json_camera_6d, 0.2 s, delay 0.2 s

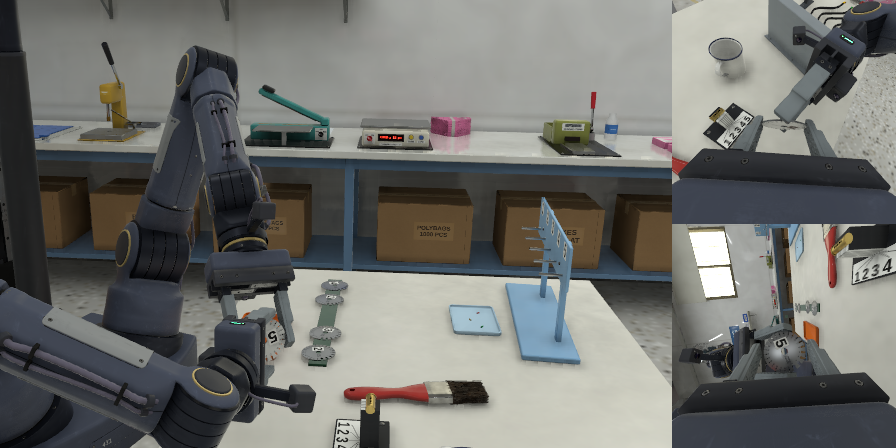R -91 152 899, 20 -14 97, -3 99 15, 66. L -95 150 911, 24 86 -46, -91 3 -41, 59. Base. Camera 566, 2 -96 -28
{"right": {"position": [-0.091, 0.152, 0.899], "rotation": [0.979, 0.064, -0.195, -0.035, 0.988, 0.152], "gripper": 0.066}, "left": {"position": [-0.095, 0.150, 0.911], "rotation": [0.339, -0.515, -0.787, -0.910, 0.033, -0.414], "gripper": 0.059}, "base": [0.000, 0.000, 0.000]}

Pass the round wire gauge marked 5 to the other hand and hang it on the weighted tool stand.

{"right": {"position": [-0.089, 0.153, 0.894], "rotation": [0.979, 0.064, -0.196, -0.035, 0.988, 0.152], "gripper": 0.078}, "left": {"position": [-0.097, 0.148, 0.918], "rotation": [0.338, -0.518, -0.786, -0.910, 0.033, -0.413], "gripper": 0.046}, "base": [0.000, 0.000, 0.000]}
